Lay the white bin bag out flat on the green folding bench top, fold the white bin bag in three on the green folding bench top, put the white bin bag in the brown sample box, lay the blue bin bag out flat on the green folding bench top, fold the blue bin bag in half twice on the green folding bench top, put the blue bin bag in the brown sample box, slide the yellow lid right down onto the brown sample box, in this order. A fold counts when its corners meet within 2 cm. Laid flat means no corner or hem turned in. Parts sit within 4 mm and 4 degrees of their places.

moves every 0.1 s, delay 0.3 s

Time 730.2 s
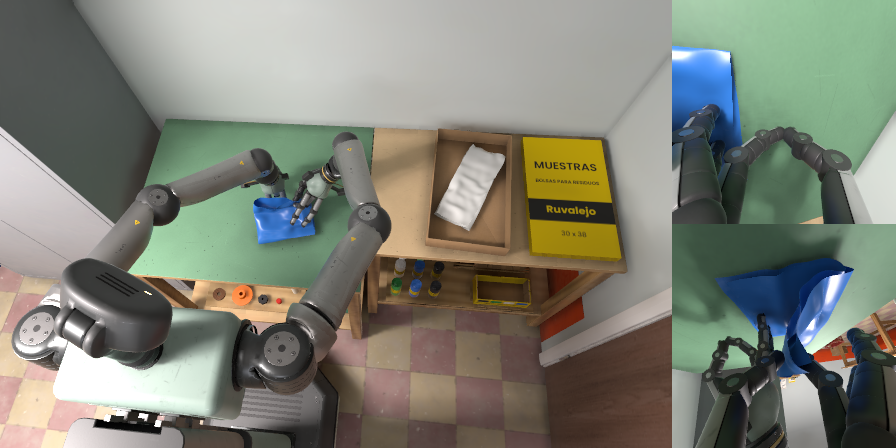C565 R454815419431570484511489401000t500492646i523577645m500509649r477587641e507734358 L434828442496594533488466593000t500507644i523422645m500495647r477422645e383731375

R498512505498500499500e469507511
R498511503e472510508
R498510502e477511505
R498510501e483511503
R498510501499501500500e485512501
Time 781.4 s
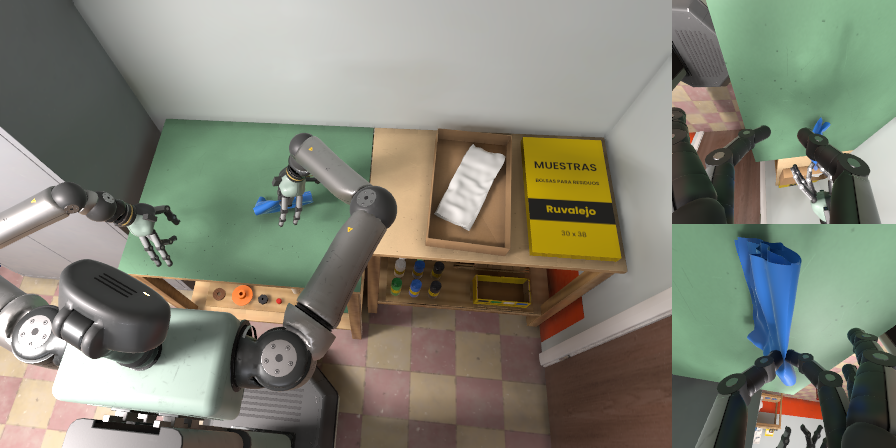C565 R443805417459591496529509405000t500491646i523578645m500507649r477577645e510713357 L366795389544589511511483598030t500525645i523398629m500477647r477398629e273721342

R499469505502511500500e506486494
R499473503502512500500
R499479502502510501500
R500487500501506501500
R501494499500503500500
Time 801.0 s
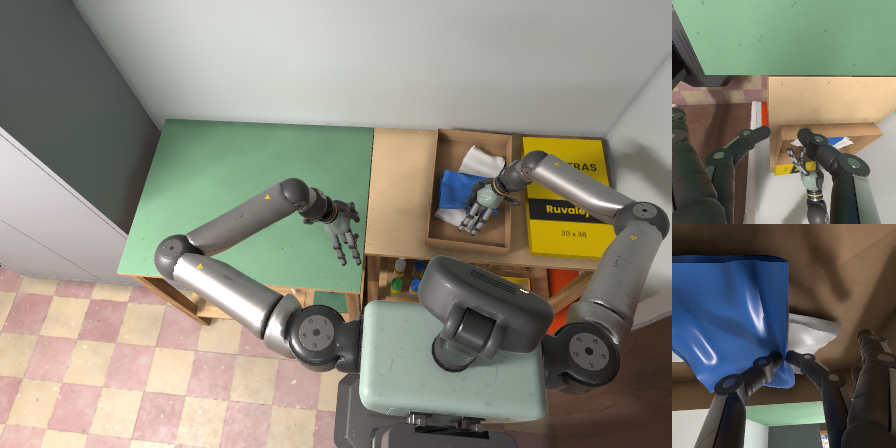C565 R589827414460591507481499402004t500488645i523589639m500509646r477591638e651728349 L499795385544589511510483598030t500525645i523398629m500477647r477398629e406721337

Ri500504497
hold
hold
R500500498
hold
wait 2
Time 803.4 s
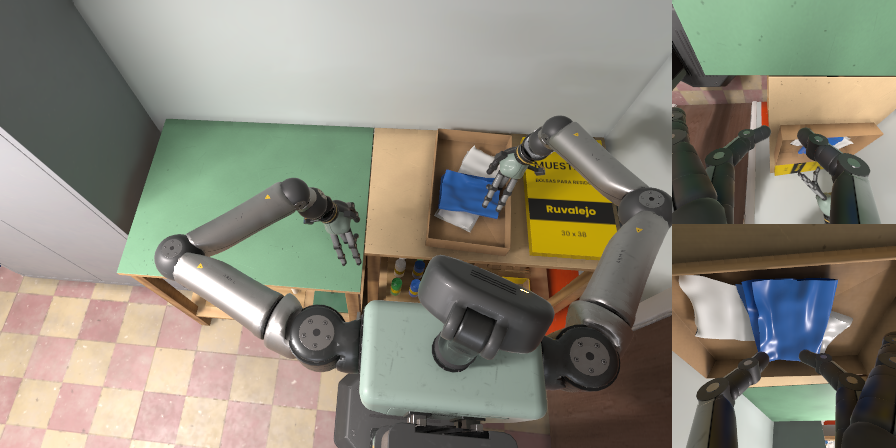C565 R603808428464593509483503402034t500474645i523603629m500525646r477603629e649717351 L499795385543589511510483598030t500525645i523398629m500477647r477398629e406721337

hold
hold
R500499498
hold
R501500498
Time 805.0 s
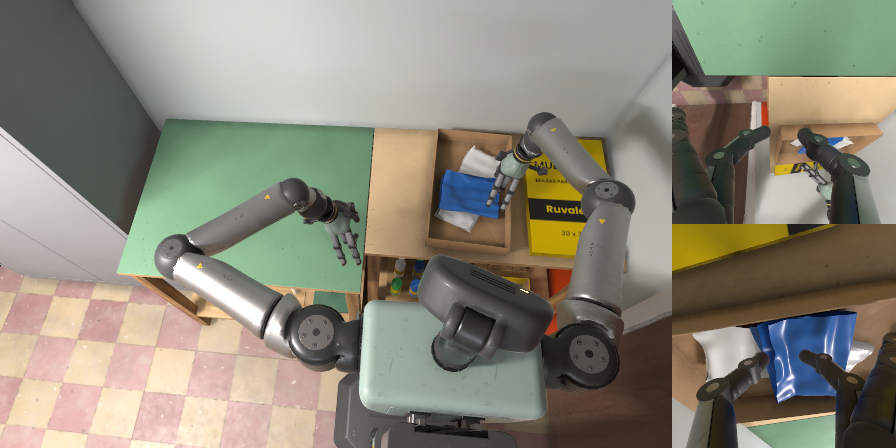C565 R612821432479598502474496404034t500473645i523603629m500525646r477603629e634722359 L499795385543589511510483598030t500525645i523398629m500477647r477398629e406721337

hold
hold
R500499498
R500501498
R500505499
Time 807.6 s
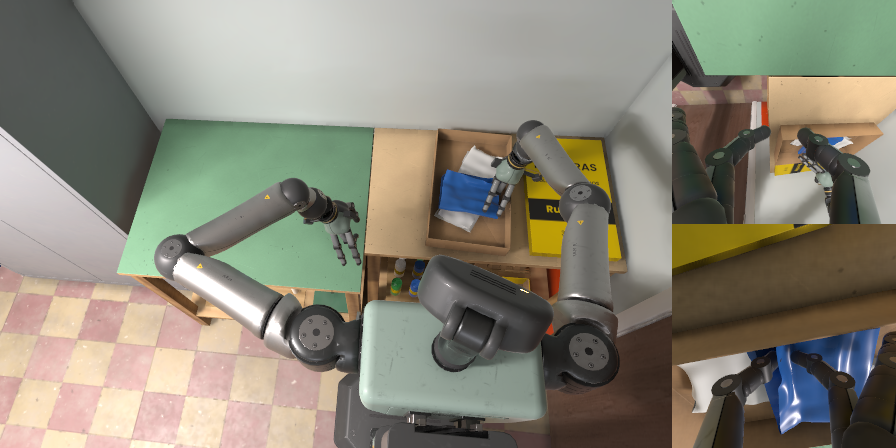C565 R612831433482598500472494404008t500488645i523603629m500514646r477603629e626730362 L499795385544589511510483598030t500525645i523398629m500477647r477398629e406721337

Rt500506500m500495500
Rt500505500m500495500
R501500497m500494499
Rt500503499m500495499
R500499497t500507497i500498501m500492497r500499501
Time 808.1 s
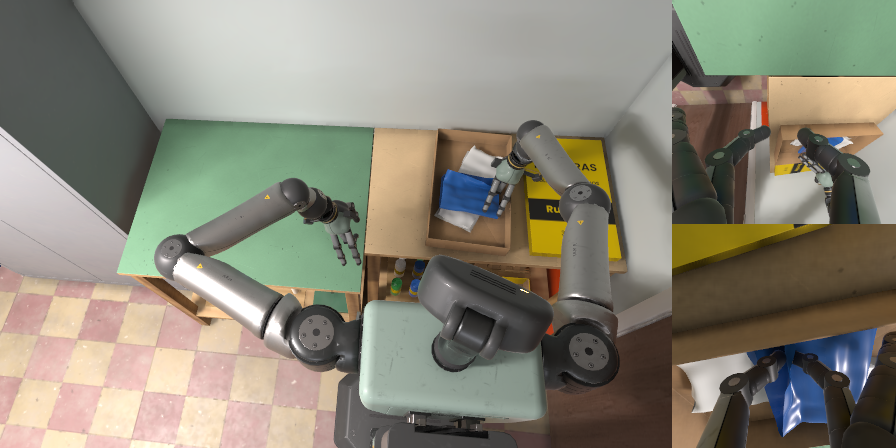C565 R612831433482598500472494404000t500494646i523603629m500511647r477603629e626730362 L499795385544589511510483598030t500525645i523398629m500477647r477398629e406721337

Rt500510495i500495504m500487494r500496504
R500499497i500494505m500486494r500492507
R500499496t500510495i500494505
Ri500494505r500493505
Ri500494505r500493505
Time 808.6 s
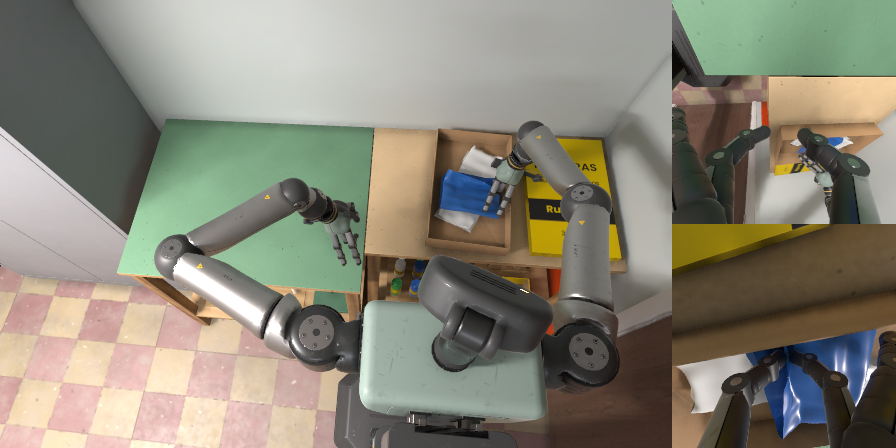C565 R613831433482598500472494404000t500494646i523600631m500511648r477601631e626729362 L499795385544589511510483598030t500525645i523398629m500477647r477398629e406721337

R500499497i500493504
Ri500493504r500493504
R500499497i500493504r500494504
Ri500493504r500494503
Ri500493504r500495503
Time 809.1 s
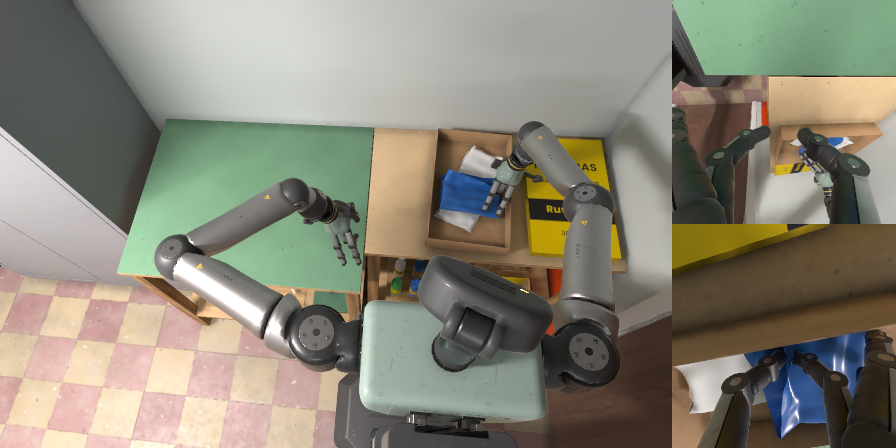C565 R612831432482598500472494404000t500495646i523590639m500511648r477591639e627729362 L499795385544589511510483598030t500525645i523398629m500477647r477398629e406721337

Ri500493503
Ri500495502r500497502
Rr500498501
Rr500499500
Ri500499501r500500499
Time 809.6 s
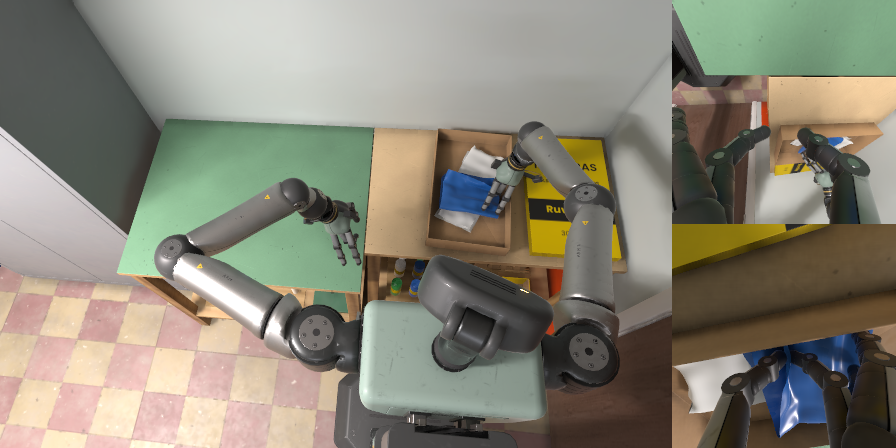C565 R612831432482598500472494404000t500495646i523580644m500511648r477583643e628729361 L499795385544589511510483598030t500525645i523398629m500477647r477398629e406721337

Rr500499500
Rr500497501
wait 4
R500499497
R500499496
hold
hold
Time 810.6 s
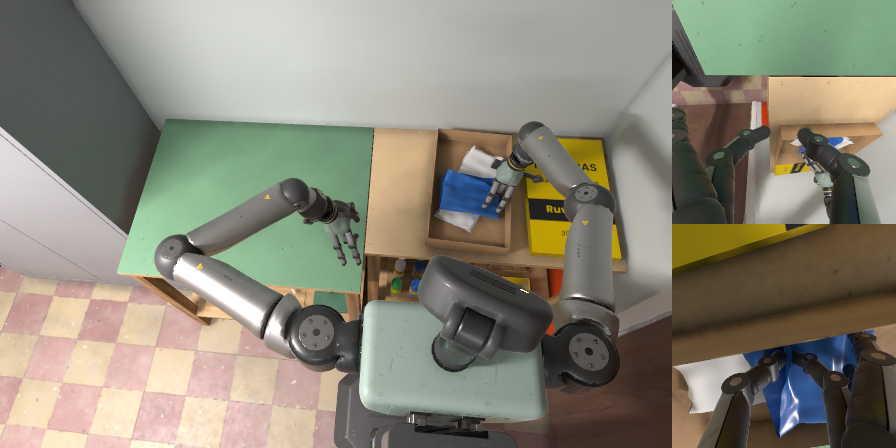C565 R612831432482598500472494404000t500495646i523578645m500511648r477578645e628729361 L499795385544589511510483598030t500525645i523398629m500477647r477398629e406721337

hold
hold
hold
hold
hold
hold
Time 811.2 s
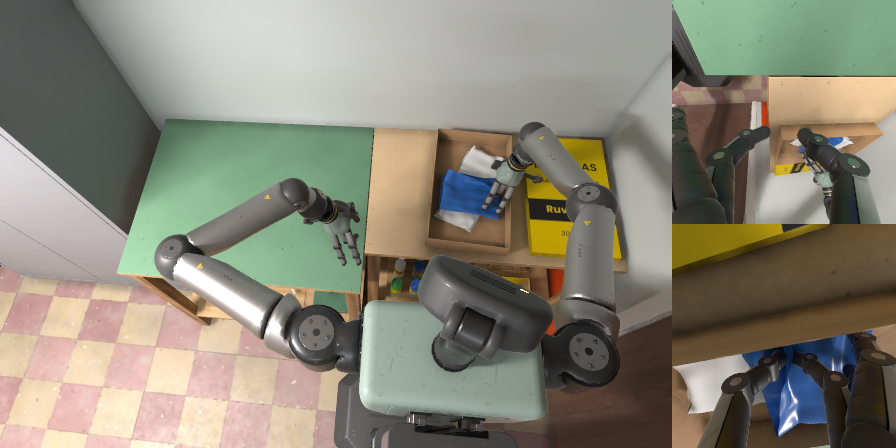C565 R612831431482598500472494404000t500495646i523578645m500511648r477578645e629729361 L499795385544589511510483598030t500525645i523398629m500477647r477398629e406721337

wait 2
R500498499
R500498499499500501500
R501497499497500501500
R501497501496500501500e473504508
R500497502496501501500e470508508
R500496503e470514506
R500498504499500500500e474514504
R500499504e479512502
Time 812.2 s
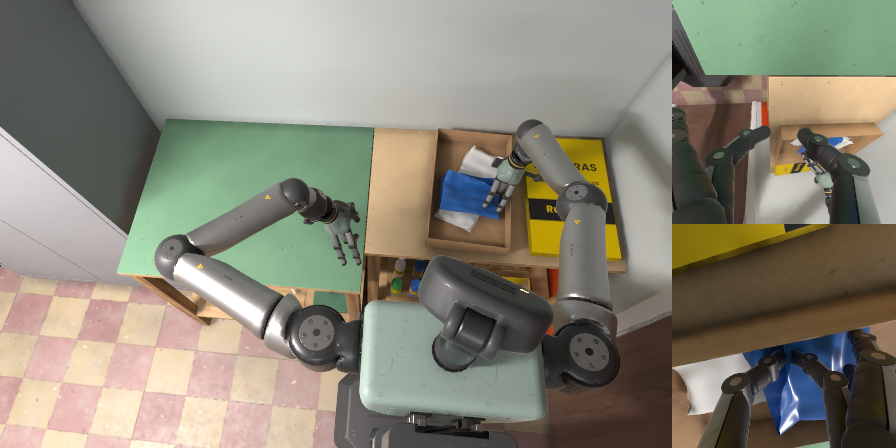C565 R612830432480598496472490404000t500495646i523578645m500511648r477578645e623729363 L499795385543589511510483598030t500525645i523398629m500477647r477398629e406721337

R501499503
R501500502
R501500500
R500499499
hold
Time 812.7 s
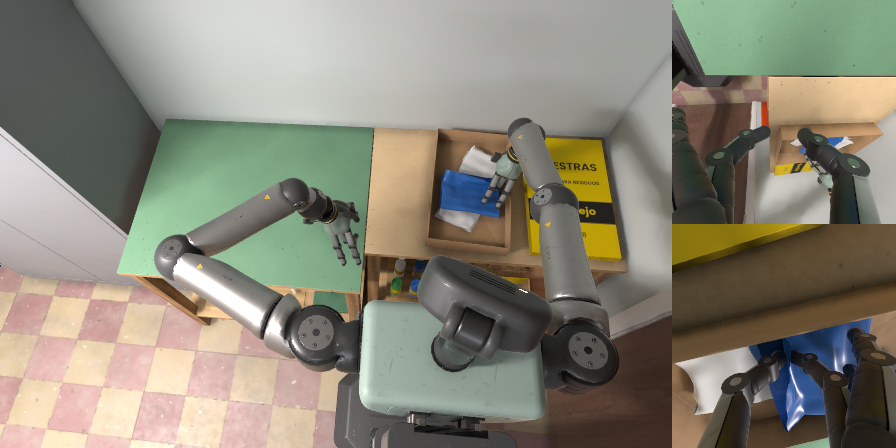C565 R612829435480598493472488405000t500495646i523578645m500511648r477578645e611735365 L499795385544589511510483598030t500525645i523398629m500477647r477398629e406721337

R500499498
hold
hold
R501499497
hold
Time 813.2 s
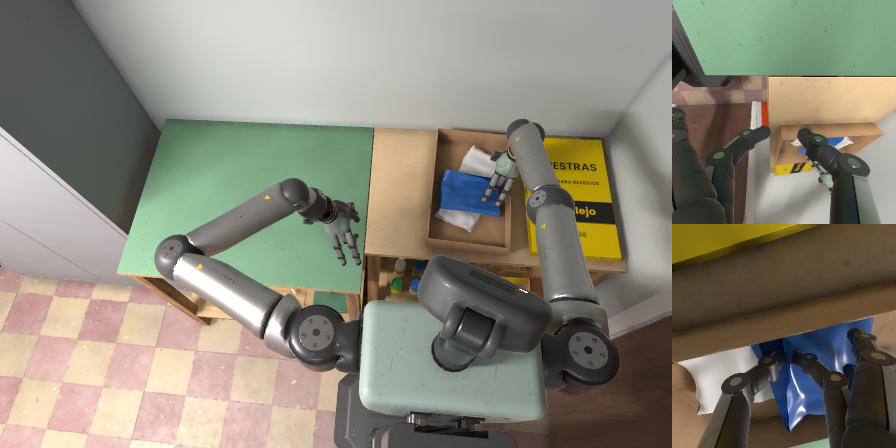C565 R612830436480598493472488405000t500495646i523578645m500511648r477578645e610736365 L499795385544589511510483598030t500525645i523398629m500477647r477398629e406721337

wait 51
R500499498
R500500498501500500500
R501501498502500500500t500505497i500507497m500491496r500506497
R501500498502500500500t500495498i500514492m500499498r500516491
R501500498t500489499i500522485m500504499r500518489
R500499498502500499500t500488499i500517488m500506499
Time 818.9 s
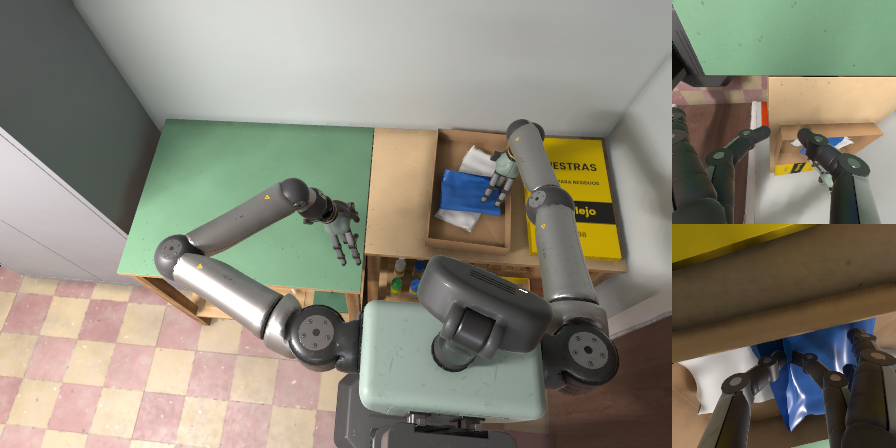C565 R612830437480598494472489405000t500495646i523578645m500511648r477578645e610736365 L499795385544589511510483598030t500525645i523398629m500477647r477398629e406721337

Ri500512491r500511492
R501498498502500500500t500498500m500500501r500508494
R502499499502500500500t500498500m500501500
R501498500503500499500t500495500i500501499m500504500
R501499501504500499500t500491500m500509500e501502500
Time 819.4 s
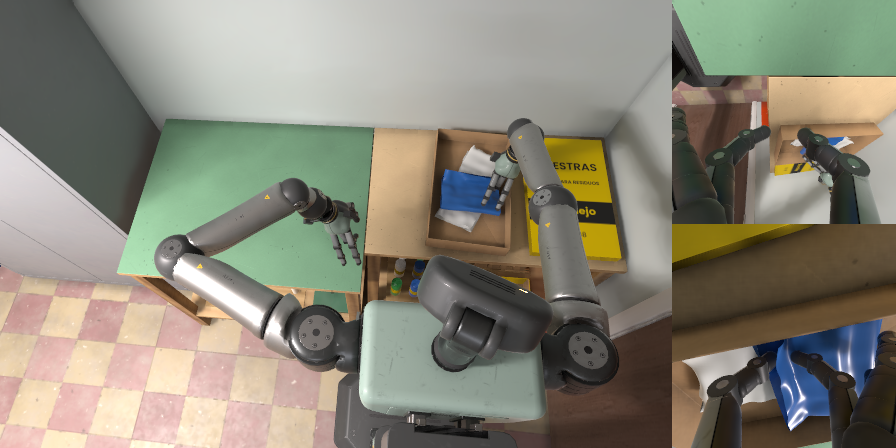C565 R612830437481598497472492404014t500483645i523601631m500516646r477599632e611735365 L499795385544589511510483598030t500525645i523398629m500477647r477398629e406721337

R502498502504500499500t500491500m500509500e502502499
R503499502504500499500e504501499
R503498503505500499500
R503498504505500498500
R504498505504500498500
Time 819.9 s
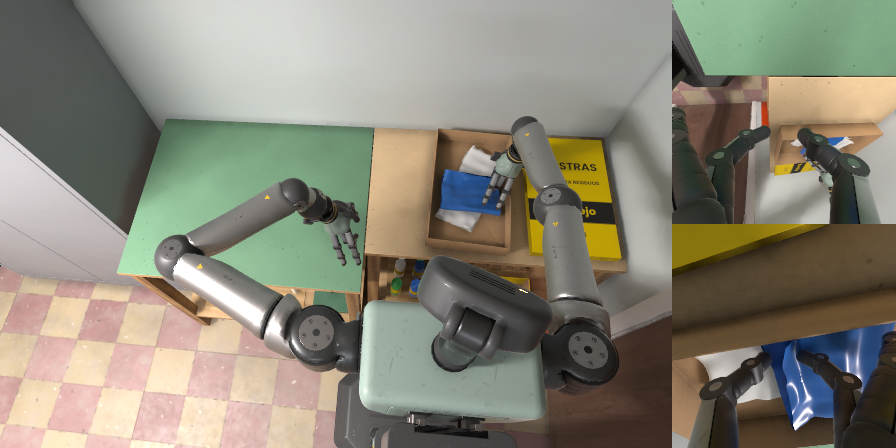C565 R613830440482598503472498404029t500476645i523602629m500523647r477603629e614735365 L499795385544589511510483598030t500525645i523398629m500477647r477398629e406721337

R503498505504500499500
R503498506505500499500
R504499506505500499500
R503500504504500499500
R502502502
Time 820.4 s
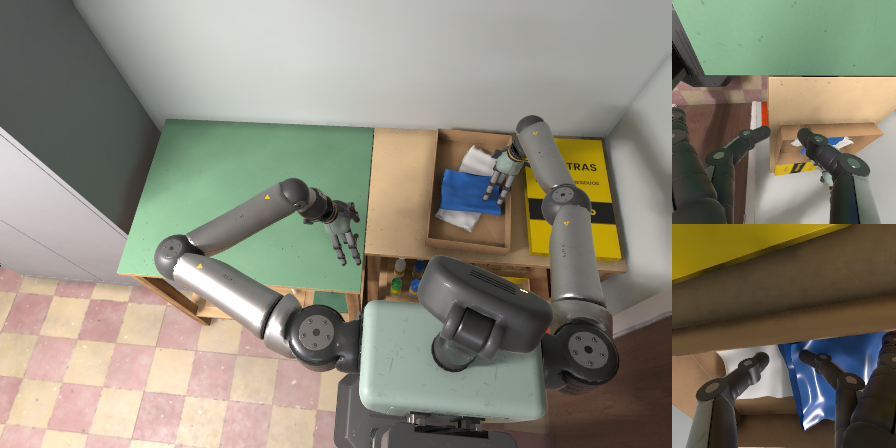C565 R615830444485598511472507404033t500474645i523602629m500525647r477603629e618734364 L499795385544589511510483598030t500525645i523398629m500477647r477398629e406721337

R502503500
R500503498501500500500
R500502497
R501501497
hold
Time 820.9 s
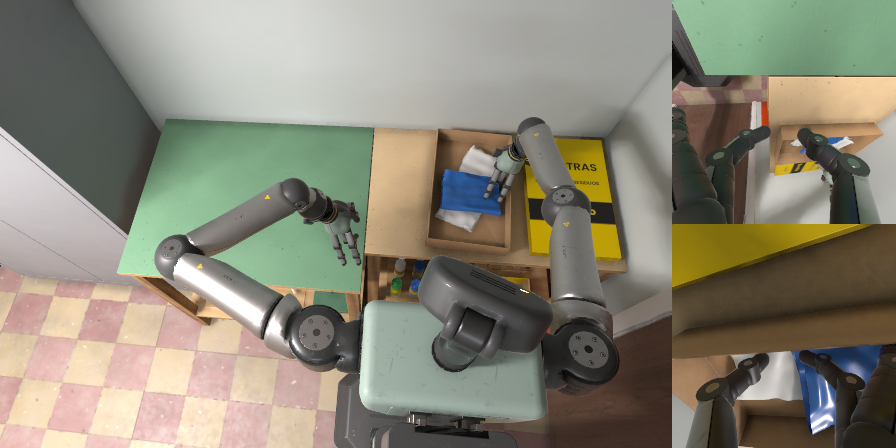C565 R616831447486598516472512405034t500474645i523602629m500525647r477603629e618735364 L499795385544589511510483598030t500525645i523398629m500477647r477398629e406721337

hold
hold
hold
hold
hold
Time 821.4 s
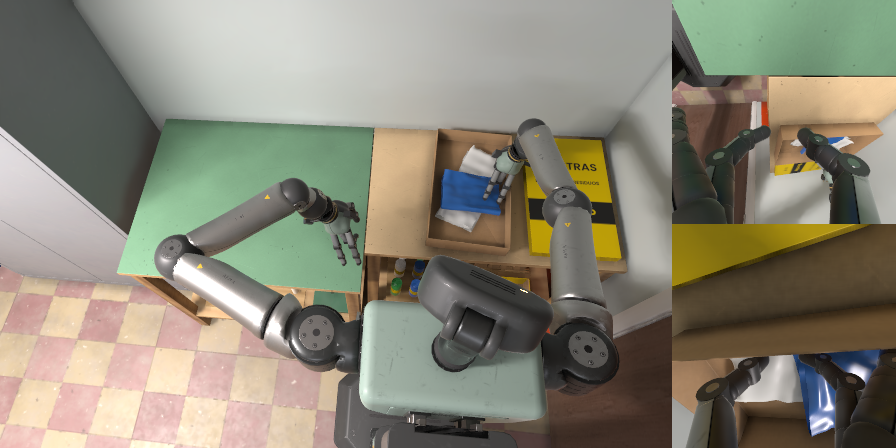C565 R616832447486598517472512405033t500474645i523602629m500525647r477603629e619736363 L499795385544589511510483598030t500525645i523398629m500477647r477398629e406721337

hold
R500496497
R500492497
R500486496
R500483495
R499479491500499502500
R497474487500497504500
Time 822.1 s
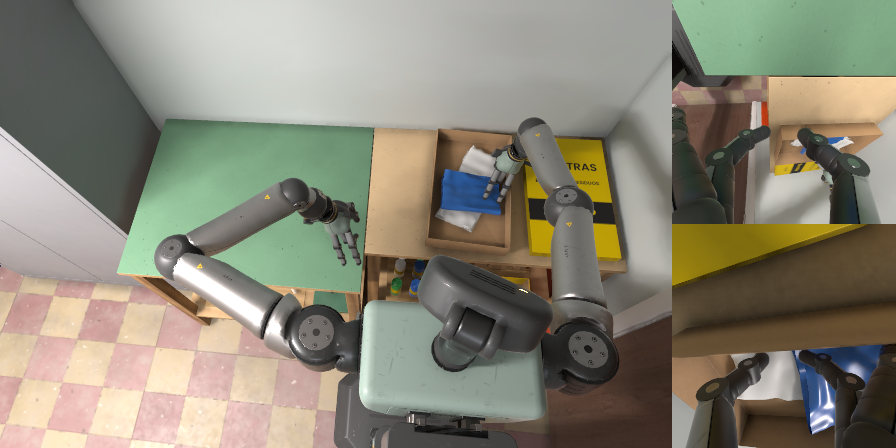C565 R616831447486598517472512405033t500474645i523602629m500525647r477603629e620734363 L499795385544589511510483598030t500525645i523398629m500477647r477398629e406721337

R494469481499495506500
R492466478499494508500
R492467477499493509500
R492470478499494509500
R494478484500496506500
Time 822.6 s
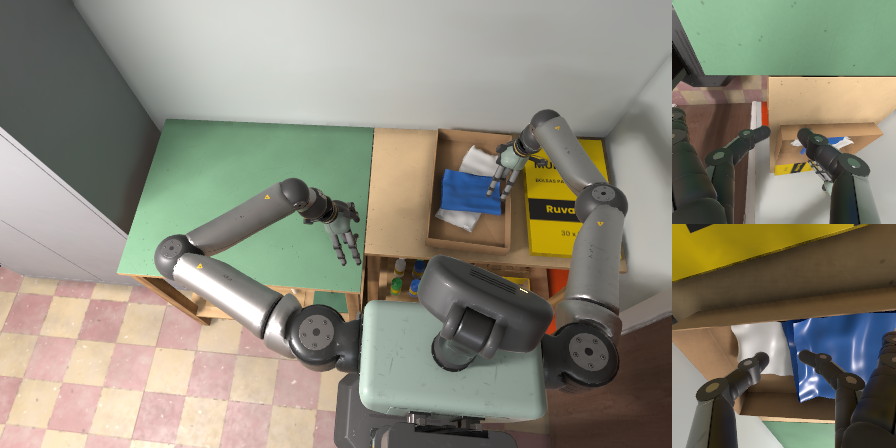C565 R614818442481597516476511404033t500474645i523602629m500525647r477603629e635726359 L499795385544589511510483598030t500525645i523398629m500477647r477398629e406721337

R496487490500497504500
R498494495
hold
hold
hold
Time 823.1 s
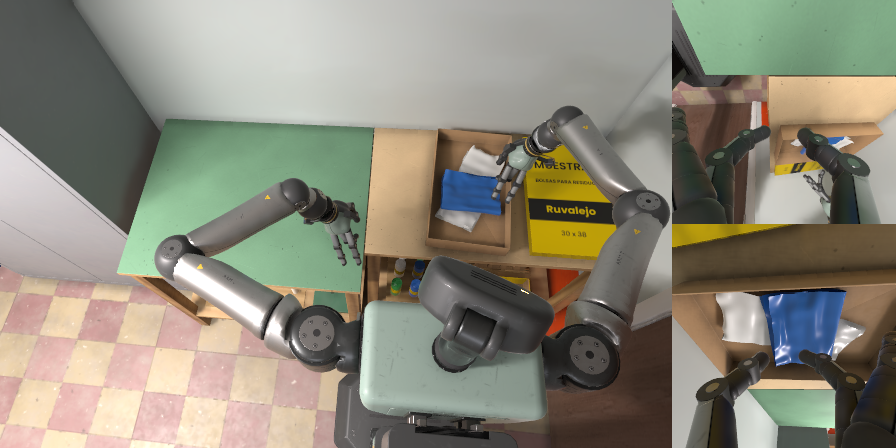C565 R610805433468594513483508402033t500474645i523602629m500525647r477603629e648720352 L499795385544589511510483598030t500525645i523398629m500477647r477398629e406721337

hold
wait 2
B504499500
B513497499
B525495498
B533493498
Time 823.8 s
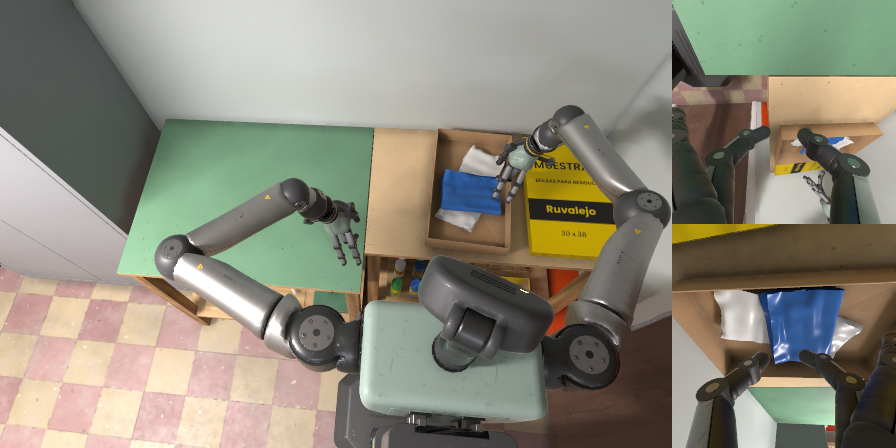C565 R610804433467594513483507402033t500474645i523602629m500525647r477603629e648720352 L499795385544589511510483598030t500525645i523398629m500477647r477398629e406721337

B533493498
B525494498
B512497499
hold
hold
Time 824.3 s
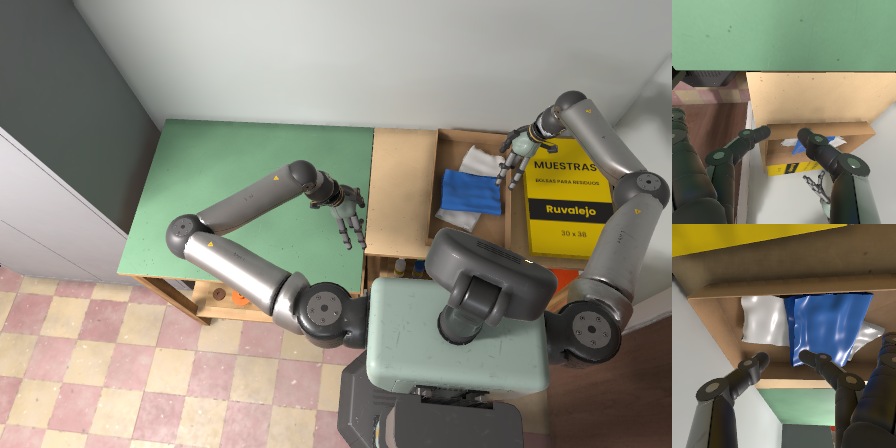C565 R615805446467594512483507402033t500474645i523602629m500525647r477603629e652720364 L504796399544589510510483598030t500525645i523398629m500477647r477398629e411721351

R498497497
hold
hold
hold
R501498497500500500500
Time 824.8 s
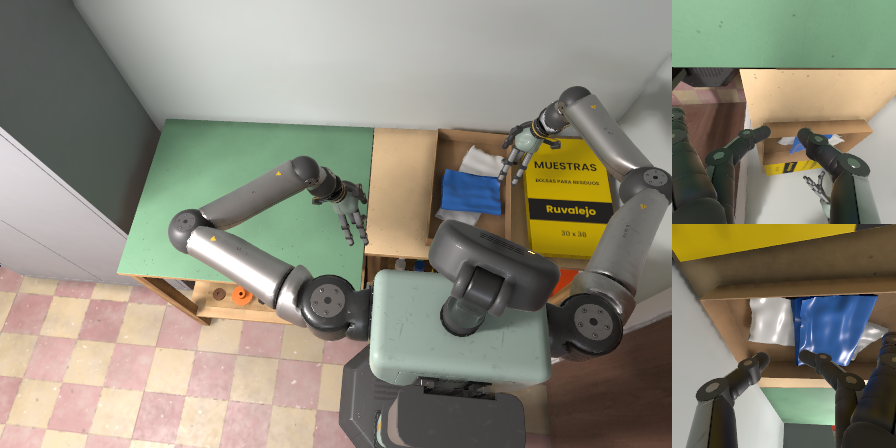C565 R616803447467594513483508402033t500474645i523602629m500525647r477603629e654720366 L504794399544589511510482598030t500525645i523398629m500477647r477398629e412721353

hold
hold
R500502498499501499500t500501500m500499500
R499506496497501498500t500505500m500495500
R498510493494502495500t500503499i500499501m500496499
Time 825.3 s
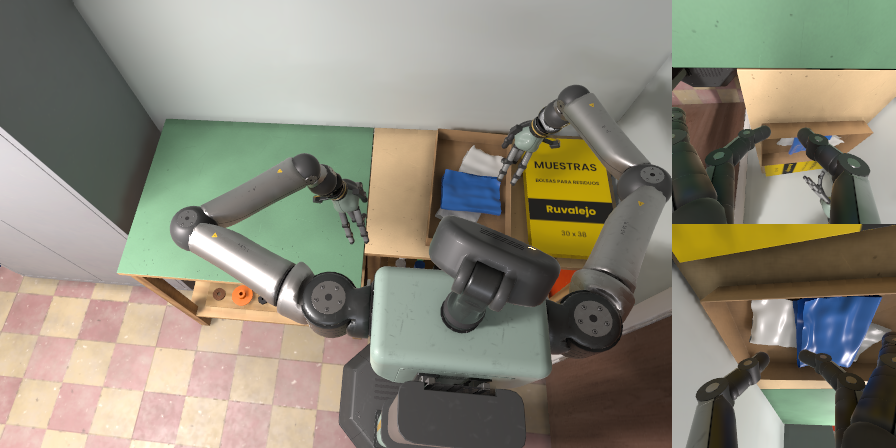C565 R617804448467594513483507402033t500474645i523602629m500525647r477603629e654720366 L505795401544589511511483598030t500525645i523398629m500477647r477398629e412721353

R498514490491503493500t500501500i500501500m500499500
R496518488489504492500m500500501
R496522486488505491500t500503499i500499501m500495499r500499501
R497522486488505491500t500501500i500499500m500499500r500500499e461504519
R498521487490505491500m500498499e461505516
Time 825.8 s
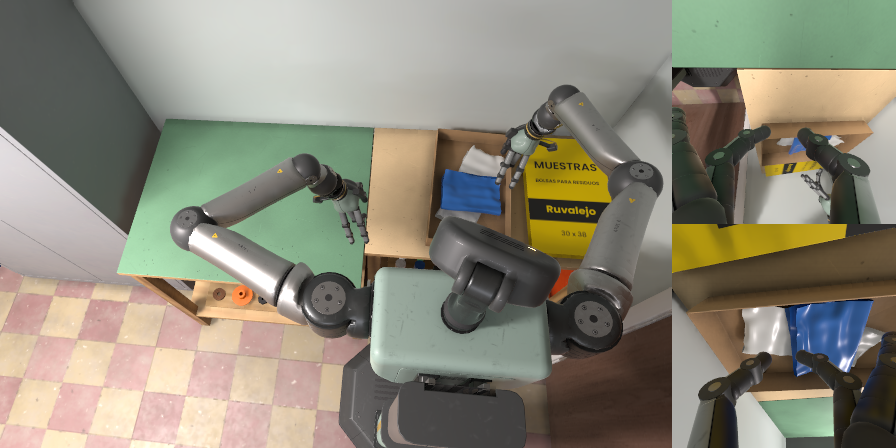C565 R616809445474596505480500402027t500476644i523603629m500521646r477603629e648720370 L505795401544589511511483598030t500525645i523398629m500477647r477398629e412721353

R499519491492504493500t500504499i500499500m500494498r500499501e463507513 Le501500502
R499519492494502495500t500499500i500503497m500501500r500502498e468511510
R501514495497501497500t500502500i500503497m500497500e479513505
R501510496t500500501i500502498m500503502r500504497e488511503
R503509497t500500501i500502498m500502501
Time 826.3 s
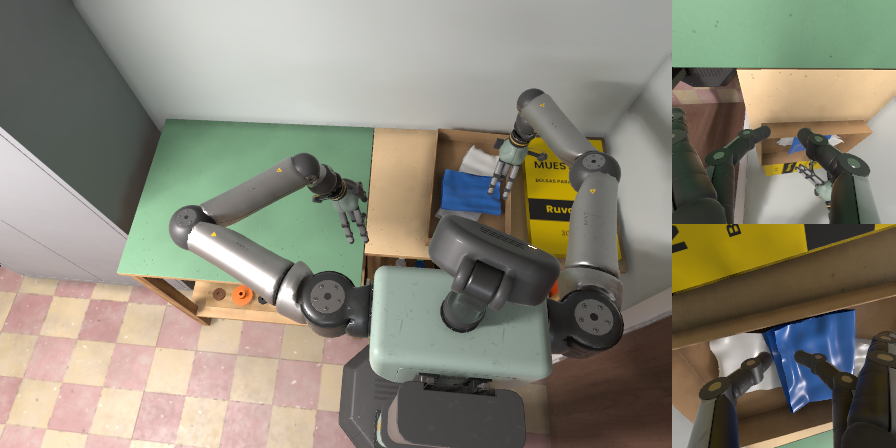C565 R615819440488599489471486405024t500477644i523599632m500519646r477600632e630723378 L505795401544589511511483598030t500525645i523398629m500477647r477398629e412720353

R502505498
R501502498r500501499
Rm500501500
R500499497
hold
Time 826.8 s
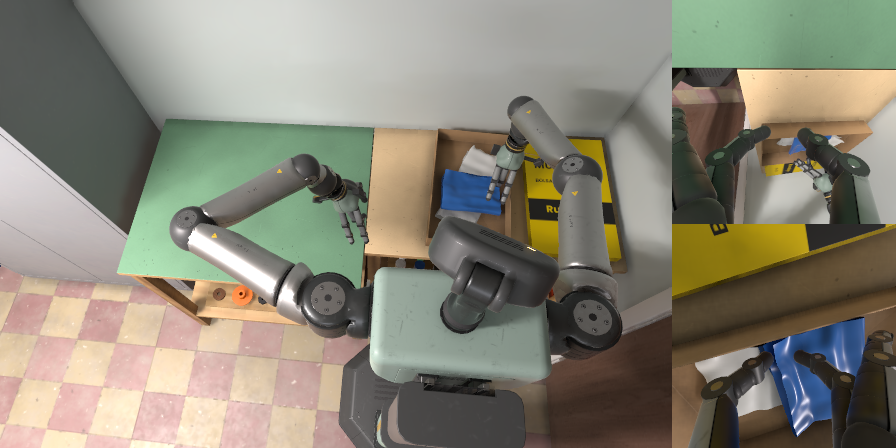C565 R616827438491598485469483407023t500478645i523596635m500519647r477602629e625728379 L505795401544589511511483598030t500525645i523398629m500477647r477398629e412721353

hold
R500503498
R500507498
R500509497
R501508498
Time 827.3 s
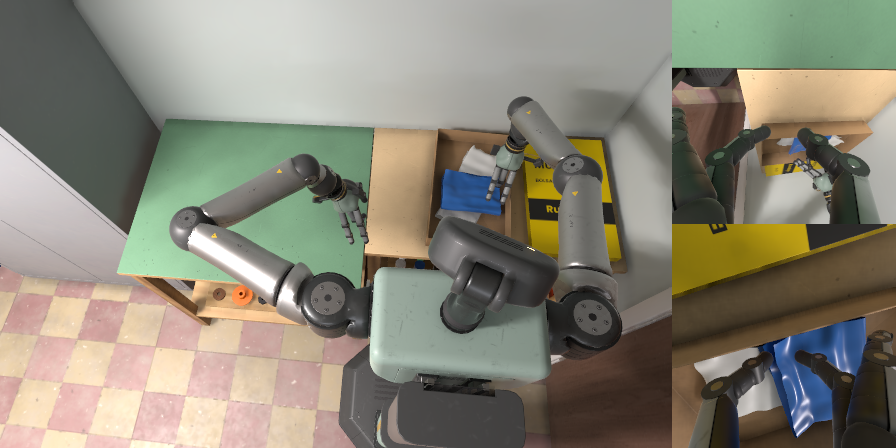C565 R616827438491598485469483406024t500478645i523596635m500520647r477603629e625728379 L505795401544589511511483598030t500525645i523398629m500477647r477398629e412721353

R501505498
hold
hold
Rt500502500i500507494m500498500
Rt500505500m500495500
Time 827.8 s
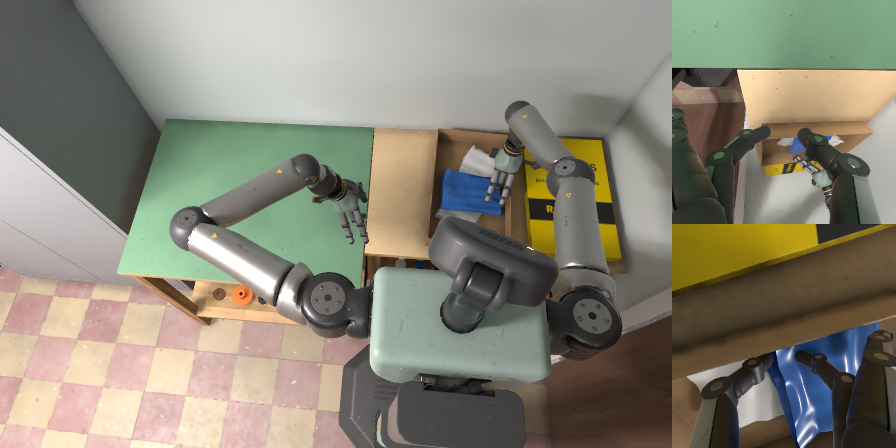C565 R616831438491598484469483407024t500478645i523596635m500520647r477603629e623731379 L505795401544589511511483598030t500525645i523398629m500477647r477398629e412721353

Rt500505500
R501500497t500505500m500495500
Rt500505500m500495500
R500499497t500505500m500495500
Rt500505500m500495500
Rt500505500m500495500
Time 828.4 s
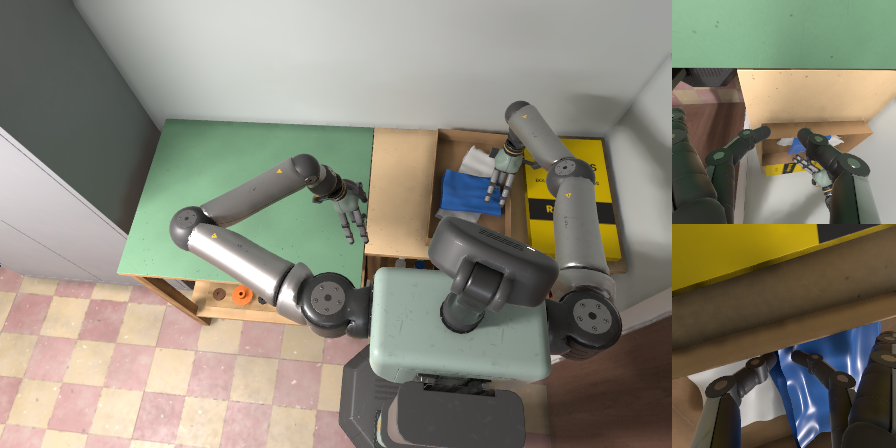C565 R616831438491598485469483406015t500483645i523601631m500515647r477603629e623731379 L505795401544589511511483598030t500525645i523398629m500477647r477398629e412721353

Rt500505500m500495500
Rt500505500m500495500
Rt500505500m500494500
Rt500505500m500494500
Rt500506499m500493499
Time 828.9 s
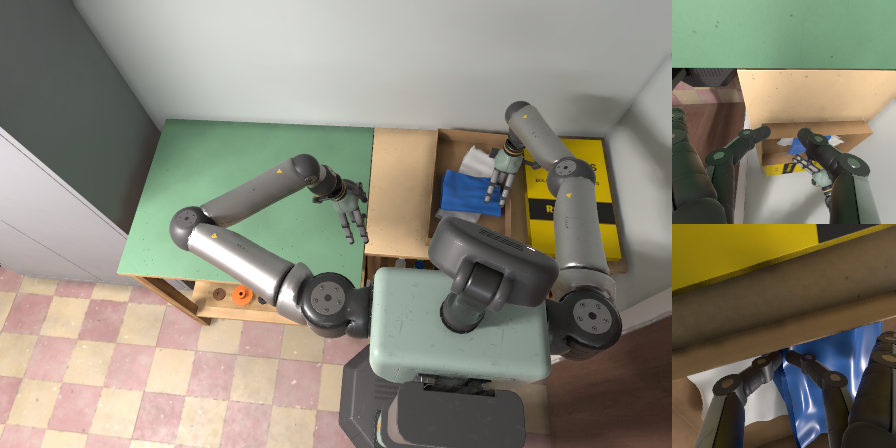C565 R616831438491598485469483406003t500489645i523601631m500509647r477603629e623731379 L505795401544589511511483598030t500525645i523398629m500477647r477398629e412721353

Rt500505499m500496498
Rt500506497i500501499m500490495r500499501
Rt500509496i500497502m500485493r500494505
Ri500494505
Ri500493506r500494505
Ri500495504r500494505
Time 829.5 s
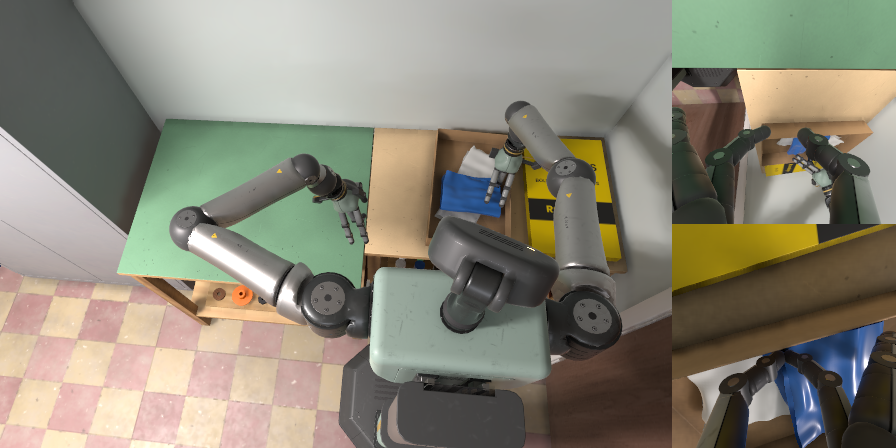C565 R616831438491598485469483406000t500493646i523600631m500506648r477602630e623731379 L505795401544589511511483598030t500525645i523398629m500477647r477398629e412721353

Ri500496503r500494505
Ri500497502r500493505
R501500497i500497502
hold
Rr500497502
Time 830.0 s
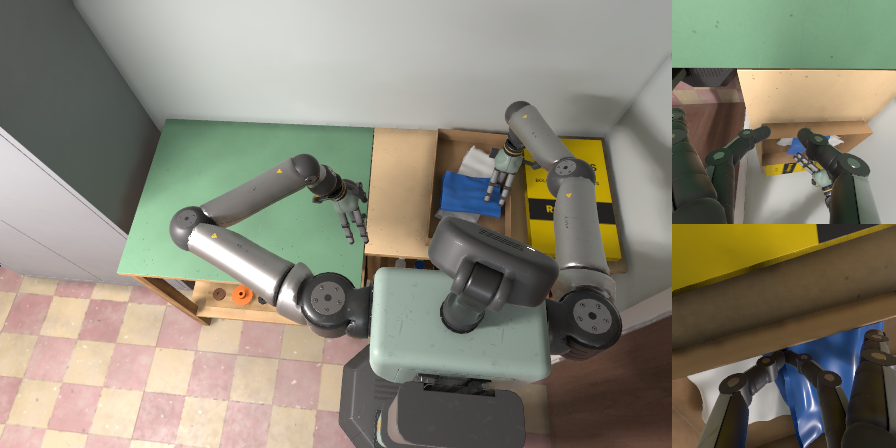C565 R616831438491598485469483406000t500493646i523591639m500506648r477593637e623731379 L505795401544589511511483598030t500525645i523398629m500477647r477398629e412721353

R500499497i500499501r500497502
hold
hold
hold
Ri500501499
R500497499
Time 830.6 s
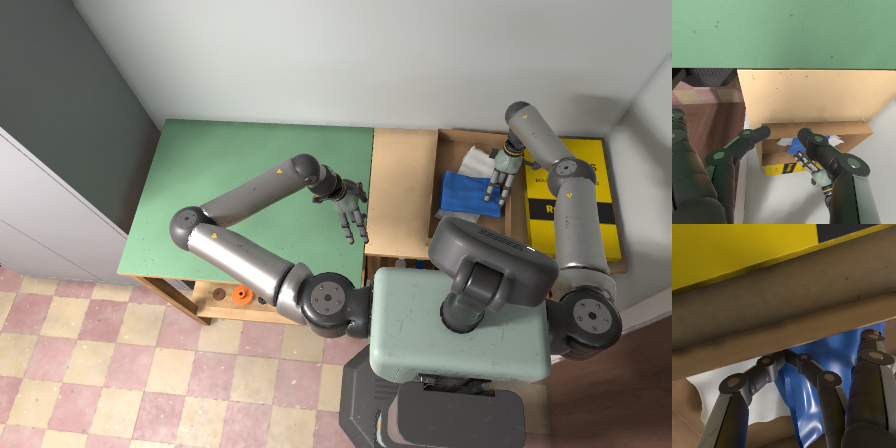C565 R616832438491598485469483406000t500493646i523589640m500506648r477587641e623731379 L505795401544589511511483598030t500525645i523398629m500477647r477398629e412721353

R500496500
R501496501
R501497503
R501499503
R500500503
R500500501
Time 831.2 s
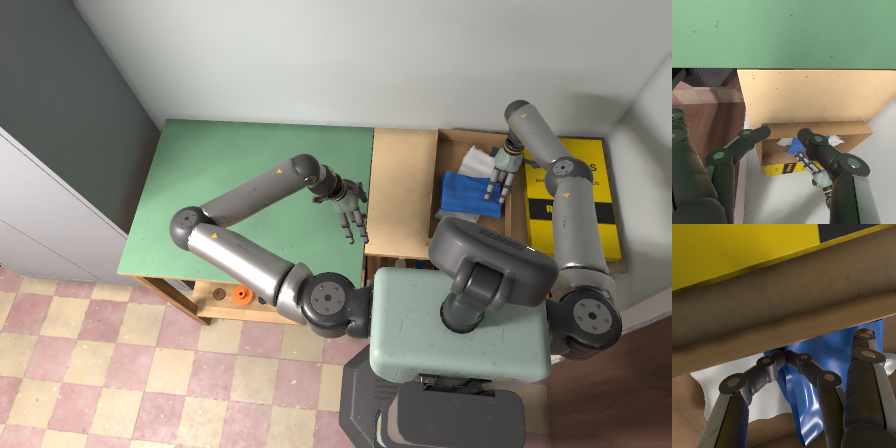C565 R616831439491598485469483406000t500493646i523585643m500506648r477586642e621731380 L505795401544589511511483598030t500525645i523398629m500477647r477398629e412721353

R500500499
R501500498
hold
hold
Rt500501499i500509494m500498498r500505497
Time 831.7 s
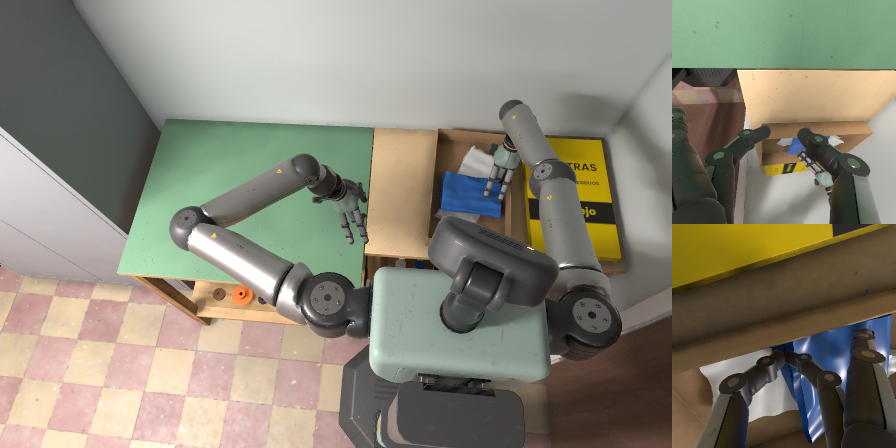C565 R616831442491598485469483406000t500493646i523585643m500506648r477586642e614734381 L505795401544589511511483598030t500525645i523398629m500477647r477398629e412721353

Rt500500499i500512491m500499499r500509494
Ri500514490r500511492
R501499496t500506497m500488495r500509493
Rt500509496i500504497m500485493r500502498
Ri500497502m500486494r500497502
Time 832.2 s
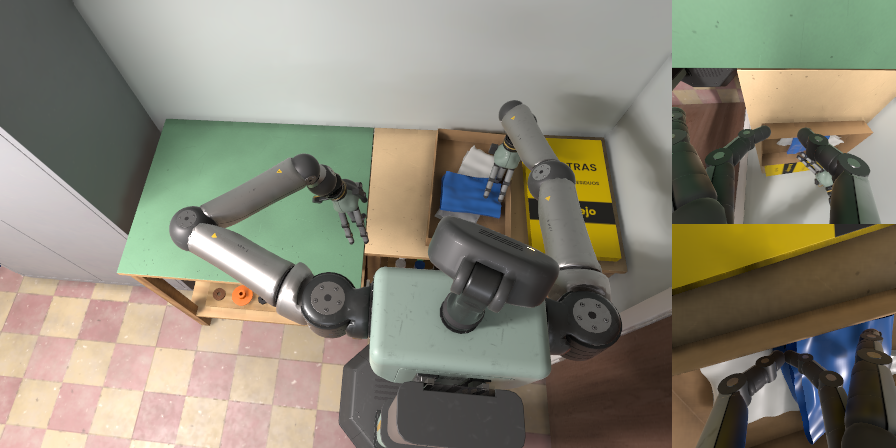C565 R616831442491598485469483406000t500492646i523589640m500507648r477590639e614734381 L505795401544589511511483598030t500525645i523398629m500477647r477398629e412721353

Rt500509497i500494504m500486494r500495503
Ri500495504r500497502
Ri500498501
Rt500502499i500502499m500497498r500503498
Rt500501499i500507495m500499498r500508494
